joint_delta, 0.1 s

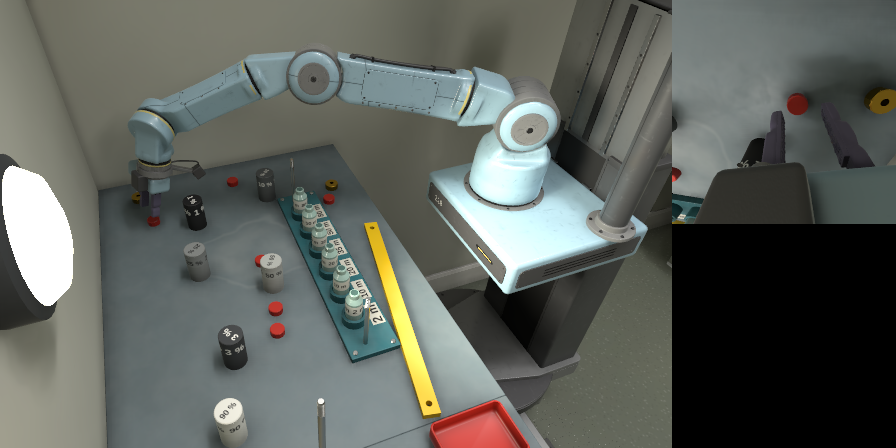R joints 24 74 14 40 -21 64 -60, 775 -227 45, 24 10 -96, 38 -92 0, 38. Torso joints 502. Camera 710 698 736, -27 -71 -65, -94 35 0

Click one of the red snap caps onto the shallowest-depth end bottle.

R500501500501500497501500
